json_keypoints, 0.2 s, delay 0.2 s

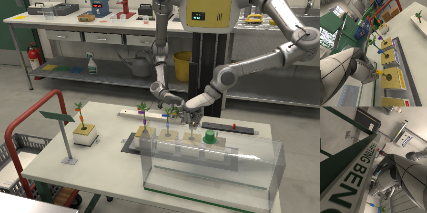R 452 -82 36, 97 18 -14, -17 98 5, 9, tips 17 33 122, 18 69 124, 7 47 80, -11 43 71. L 663 25 149, 14 0 -99, -42 91 -6, 0, tips 17 -40 134, 18 -54 135, 7 -49 68, -11 -47 60. Base. Camera 1500 142 776, -81 -24 -54, -27 96 -3
{"right": {"points": [335.3, -103.7, 52.4, 454.7, -96.6, 35.2, 449.6, -67.8, 36.7], "thumb": [16.7, 32.7, 122.4], "index": [18.0, 69.0, 123.6], "middle": [7.0, 47.2, 80.2], "ring": [-10.7, 43.0, 70.9]}, "left": {"points": [646.1, 24.0, 267.7, 659.3, 33.6, 148.4, 667.7, 15.5, 149.5], "thumb": [16.8, -40.3, 134.4], "index": [18.1, -54.1, 135.1], "middle": [6.8, -48.8, 67.6], "ring": [-10.8, -46.8, 60.1]}, "base": [0.0, 0.0, 0.000]}

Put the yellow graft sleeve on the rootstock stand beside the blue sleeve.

{"right": {"points": [334.9, -103.6, 52.0, 454.4, -96.7, 34.7, 449.3, -67.9, 36.2], "thumb": [17.3, 33.3, 122.5], "index": [17.9, 68.6, 123.6], "middle": [6.2, 47.3, 80.0], "ring": [-10.7, 43.2, 70.5]}, "left": {"points": [645.6, 23.9, 260.6, 658.8, 33.4, 141.3, 667.1, 15.2, 142.4], "thumb": [20.8, -54.3, 130.4], "index": [19.1, -49.1, 133.1], "middle": [6.8, -48.8, 67.5], "ring": [-10.8, -46.4, 60.0]}}
